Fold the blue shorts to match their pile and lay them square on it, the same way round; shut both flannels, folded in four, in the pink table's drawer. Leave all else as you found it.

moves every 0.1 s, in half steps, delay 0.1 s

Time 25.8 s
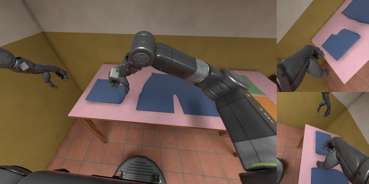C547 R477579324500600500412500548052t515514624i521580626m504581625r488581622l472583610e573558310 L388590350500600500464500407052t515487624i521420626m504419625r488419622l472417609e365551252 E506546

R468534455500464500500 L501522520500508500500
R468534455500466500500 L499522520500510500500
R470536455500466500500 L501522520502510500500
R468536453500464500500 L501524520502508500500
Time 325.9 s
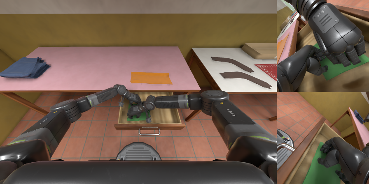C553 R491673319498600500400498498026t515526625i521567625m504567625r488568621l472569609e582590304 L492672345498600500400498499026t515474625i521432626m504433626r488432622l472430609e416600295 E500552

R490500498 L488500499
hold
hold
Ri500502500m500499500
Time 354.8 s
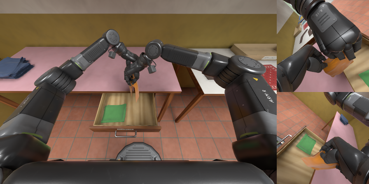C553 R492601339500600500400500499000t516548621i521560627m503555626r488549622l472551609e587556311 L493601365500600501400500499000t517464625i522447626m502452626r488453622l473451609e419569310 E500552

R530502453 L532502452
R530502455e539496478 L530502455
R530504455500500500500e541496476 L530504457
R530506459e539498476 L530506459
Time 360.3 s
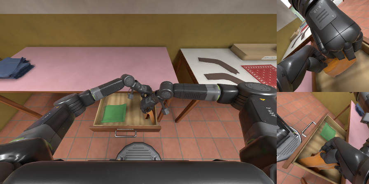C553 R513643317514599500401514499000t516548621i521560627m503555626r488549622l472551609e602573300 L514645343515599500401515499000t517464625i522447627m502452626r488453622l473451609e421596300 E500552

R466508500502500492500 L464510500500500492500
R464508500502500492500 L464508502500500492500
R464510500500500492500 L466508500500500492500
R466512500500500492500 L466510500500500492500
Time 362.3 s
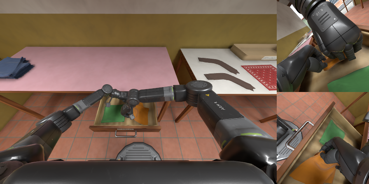C553 R485663317535594500406535499000t516548621i521560627m503555626r488549622l472551609e564584311 L485663343535594500406535499000t517463625i522446627m502452626r488453622l473451609e407607283 E500552

R486520499502500496500 L486520499500500496500
R490514498e478502501 L490514498
R492510498500500498500 L494510500500500498500
L498504500
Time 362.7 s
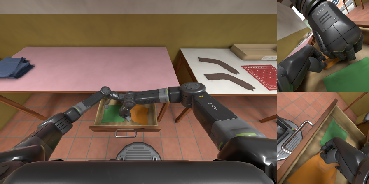C553 R482667317537593500407537499000t516548621i521560627m503555626r488549622l472551609e559585311 L483667343538593500407538499000t517463625i522446627m502452626r488453622l473451609e408608282 E500552

hold
R502498498
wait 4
R504498498 L504498500
hold
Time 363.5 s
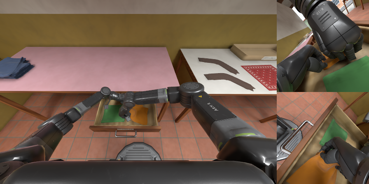C553 R482667317537593500407537499000t516548621i521560627m503555626r488549622l472551609e559586311 L483667343537593500407537499000t517463625i522446627m502452626r488453622l473451609e408608281 E500552

hold
R502498498
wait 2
R500500498 L500500498
R498502498 L498502498502500500500
R496504498500500498500 L496504498502500498500
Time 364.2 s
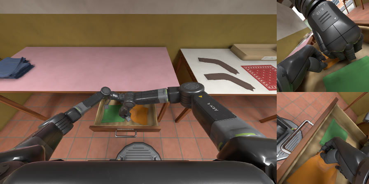C553 R482667317537593500407537499000t516548621i521560627m503555626r488549622l472551609e559586310 L483667343538593500407538499000t517463625i522446627m502452626r488453622l473451609e408609281 E500552

R494506498 L492506498
R492506498 L490506498
R490506498500500498500 L490506498500500498500
R490506498 L488508499
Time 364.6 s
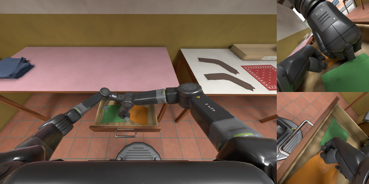C553 R481669317539592500408539499000t516548621i521560627m503555626r488549622l472551609e556587310 L481669343539592501408539499000t517463625i522446627m502452626r488453622l473451609e408609280 E500552

R490506498500500498500 L488508499502500498500
R492506498500500498500 L490504498502500498500
R492504498500500498500 L490504498500500498500
R494502498 L492504500
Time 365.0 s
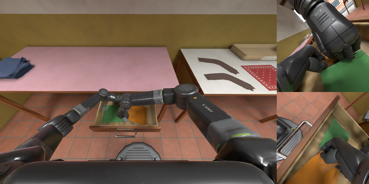C553 R478670317540592500408540499000t516548621i521560627m503555626r488549622l472551609e553588310 L478670342540591501409540499000t517463625i522446627m502452626r488453622l473451609e408610280 E500552

R496502500500500498500 L494502500
hold
hold
R502498498
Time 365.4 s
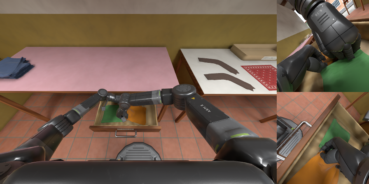C553 R478671317541591500409541499000t516548621i521560627m503555626r488549622l472551609e551588309 L478671343541591501409541499000t517463625i522446627m502452626r488453622l473451609e408610280 E500552

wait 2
R502496498 Lt503462480
Rt503520489i499479491m501491495r500502500l500502500 L502496498t502467484i497520491m503508495r499497500l499498500
R502494498t501503498i500491496m501500498r499508500l499507500 L502494498t500485494i498505497m501497498r499489501l498491501
R502494498t499486503i499502499m501508500r500514500l499513501 L502494498t498503499i499490500m501487499r500486501l499486500
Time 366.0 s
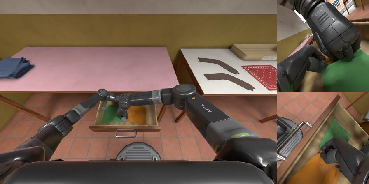C553 R478670317541591500409541499000t517547621i523560627m503556625r488552622l472553609e552588310 L478670342540591501409540499000t518463624i523445627m505449626r487449622l472448610e408610279 E500552

R500494498t498481504i498505499m501509500l500513500 L502494498t497509500i498490499m500488500r500486499l500484500
R500494498t499480503m501509500r500508500 L502494498t497512501i499491499m500487500r501492499l501490499
R500494498t500490501m500507500l501505499 L500494498t499508501i500496499m500493500r500495499
R500494498t500498500 L498494500t500502500m500498499r500498500
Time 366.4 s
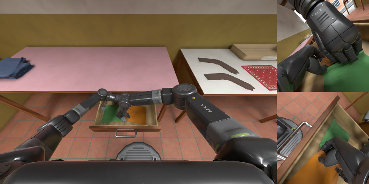C553 R478669317541591500409541499024t515527624i521565626m504566625r487564622l472567609e552587310 L478669342540591501409540499022t515472624i521435625m504434625r488435621l472433609e407610279 E500552

L498494500
R498494500t500502500 L498492498m500501500
R496492500m500500501 L496490498
R492488498m500499501 L494490498
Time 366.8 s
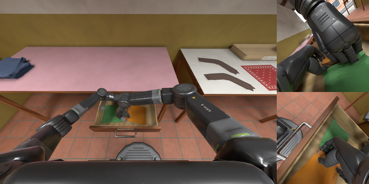C553 R477669317541591500409541499023t515529624i521565626m504568625r487565622l472567609e551587310 L477668342540591501409540499021t515471624i521435625m504435625r487435621l472433609e406609279 E500552

R490486498m500498500 L492486498
R488482499m500498500 L488480499
R486476499 L486474499
R484470499m500499500 L484470499
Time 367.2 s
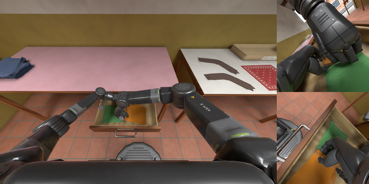C553 R474665317541591500409541499022t515529624i521565626m504566626r487565622l472567609e549586310 L474665342540591501409540499021t515471624i521435625m504435625r487435621l472433609e404608278 E500552

R486462499 L486464499
R488456499e498500500 L486458501
R488456499e500512496 L490456500
R492460498e500516494 L492458498e478480503
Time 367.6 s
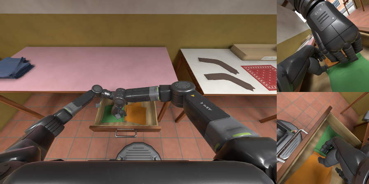C553 R471657317541591500409541499021t515529624i521565626m504565626r487565622l472567609e549585310 L471658343540591501409540499021t515471624i521435625m504435625r487435621l472433609e399605278 E500552

R494468500e498510496 L494466496
R496476500e498508496 L494476498
R498488498 L498488498
hold
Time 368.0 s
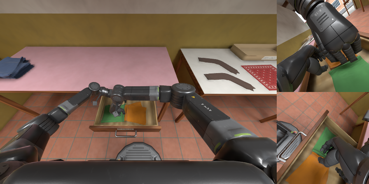C553 R470652317541591500409541499021t515529624i521565626m504565626r487565622l472567609e549587310 L470652342540591501409540499021t515471624i521435625m504435625r487435621l472433609e396602278 E500552

hold
hold
R508496500502502502500t500494500i500505500m500505500r500506500l500506500 L494492496
R514494501504506506500t500489500i500511500m500511500r500510500l500511500 L484486495500498502500
R522492503506510510500t500484500i500515500m500515500r500514500l500514500 L472478495500496506500
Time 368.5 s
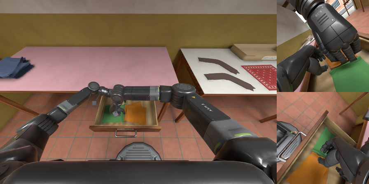C553 R472652317539592500408539502037t515521624i521573626m504573626r487572622l472576609e551587310 L468651342540592501408540498021t515471624i521435625m504435625r487435621l472433609e395602277 E500552

R528494505509514512500t500486500i500514500m500514500r500512500l500513500 L464474494500494510500
R536492508511516512500r500510499 L454468494501494512500
R541492512513518513500 L450466492501492512500
R543494514513520515500 L448466492499492512500
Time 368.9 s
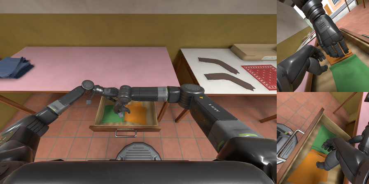C553 R477651320532595503406531513059t515510624i521584626m504584626r487584621l472586609e562588310 L459646341533594502406533495021t515471624i521435625m504435625r487435621l472433609e388596273 E500552

R543496516513522515500 L449470490499492512500
R543498518513524511500 L454474492499492512500
R545500522514526507500 L458478494498490510500e469466483
R545502526516528505500 L460480496498488510500
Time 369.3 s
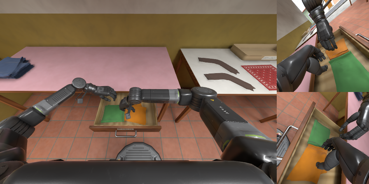C553 R485651324524597507407521531059t515510624i521584626m504584626r487585621l472586609e574590307 L449641339525597503404526488021t515471624i521435625m504435625r487435621l472433609e381590269 E500552

R545504526516528505500 L460480496498488510500
R547506528516530505500 L462480494498488510500
R550506532516530505500 L464482496498488508500
R548508532516528503500 L464484496498488508500
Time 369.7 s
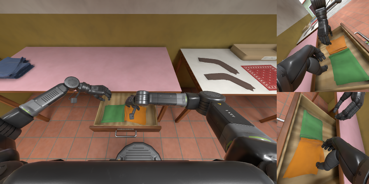C553 R494653331522597512415512551059t515510624i521584626m504584626r487585621l472586609e582593303 L441638338519598503404519480021t515471624i521435625m504435625r487435621l472433609e376585265 E500552

R546512532514528503500 L462484496498488508500
R541514528514528505500 L462482494500490510500
R537514526516528505500e515518479 L460484494498490510500
R533520524516528503500e507520482 L456484494498488510500
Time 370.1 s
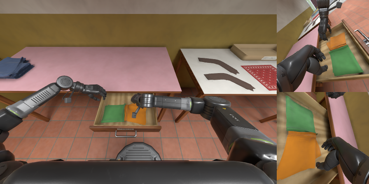C553 R502656339521596519428502570059t515510624i521584626m504584626r487585621l472586609e586596298 L431635337512599503405512471021t515471624i521435625m504435625r487435621l472433609e373580261 E500552

R529526521514526501500 L452482494498486510500
R523538517512524499500 L452484494498484510500
R517542513510520498500 L458486494496486508500
R512540509508514498500 L468490496496490506500
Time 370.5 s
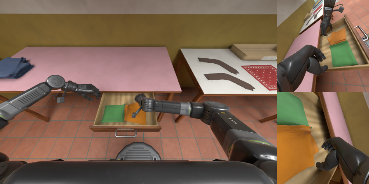C553 R506664343525594522440497580059t515510624i521584626m504584626r487585621l472586609e585602295 L422632335506600502408506461021t515471624i521435625m504435625r487435621l472433609e369575257 E500552

R510528508506510500500 L476490497498492506500
R506514502 L488494499
R502504500
hold
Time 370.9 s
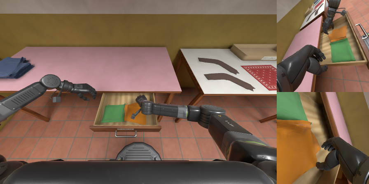C553 R507667344525594523443495582059t515510624i521584626m504584626r487585621l472586609e584604293 L419632335503600502409504459021t515471624i521435625m504435625r487435621l472433609e368573256 E500552

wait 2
R502502498
R502508500
R502514500
R500514500
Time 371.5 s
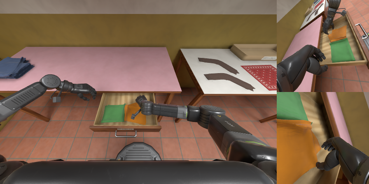C553 R507668344525594523442495582059t515510624i521584626m504584626r487585621l472586609e584605293 L419632335503600502409504459021t515471624i521435625m504435625r487435621l472433609e368573256 E500552

R500514498
R502512498
R502512498
R502510500
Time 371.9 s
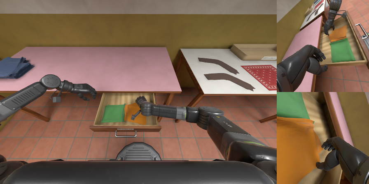C553 R507671344525594523442495582059t515510624i521584626m504584626r487585621l472586609e583606292 L419632335503600502409504459021t515471624i521435625m504435625r487435621l472433609e368573256 E500552

hold
hold
hold
R502500498
R502504500
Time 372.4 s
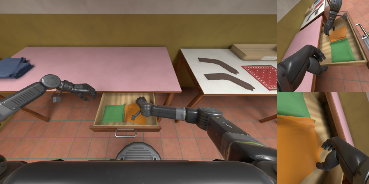C553 R507672344525594523442495582059t515510624i521584626m504584626r487585621l472586609e583607292 L419632335503600502409504459021t515471624i521435625m504435625r487435621l472433609e368573256 E500552

R504508500
R504508500
R504508500
R504506500
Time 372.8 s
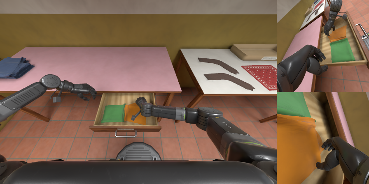C553 R507673344525594523442495582060t514509624i521584626m504584626r487585621l472586609e582607292 L419632335503600502409504459021t515471624i521435625m504435625r487435621l472433609e369573256 E500552

R506504500
hold
R504502500t502500501
R504502500
Rt503500501
Rt503500500
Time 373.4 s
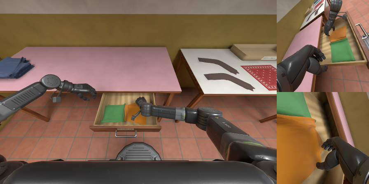C553 R507673344525594523442496582060t514509624i521584626m504584626r487585621l472586609e582607292 L419632335503600502409504459021t515471624i521435625m504435625r487435621l472433609e368573256 E500552

hold
Rt502500500m500499500r500498500l500499500
Rt501505500i500497500m500498500r500494500l500494500
Rt501507500i500496500m500497500
Rt501506500r500495500l500496500
Rm500497500r500496500l500497500
Ri500498500r500496500l500497500
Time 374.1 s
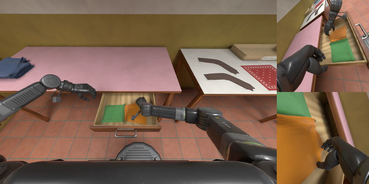C553 R507673344526594523442496582053t513513624i521580626m504581626r487577621l472580609e582607292 L419632335503600502409504459021t515471624i521435625m504435625r487435621l472433609e368573256 E500552

R504504500500500500500l500497500
R502504500498500498500m500498500r500498500l500497500
R502504500496500496500r500498500
R502504502496500496500
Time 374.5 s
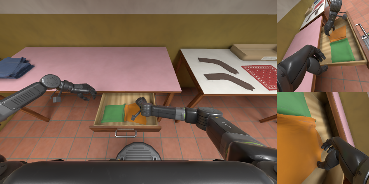C553 R507673344527594522442497582051t513513624i521579626m504579626r487575621l472576609e582607292 L419632335503600502409504459021t515471624i521435625m504435625r487435621l472433609e368573256 E500552

R502506500496500498500i500499500r500498500l500499500
Ri500499500m500499500l500499500
R504504498
Ri501499500l500499500
